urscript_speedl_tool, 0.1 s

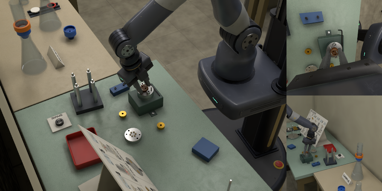R -17 912 931, 26 95 15, 72 -29 63, 27. Base. Camera 1009, -1 72 70, 100 2 0

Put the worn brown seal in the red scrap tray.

speedl(in_tool([-0.002, 0.012, -0.038, 0.00, 0.00, 0.00]), a=5)
rq_move(255)
set_base([0.000, 0.000, 0.00])
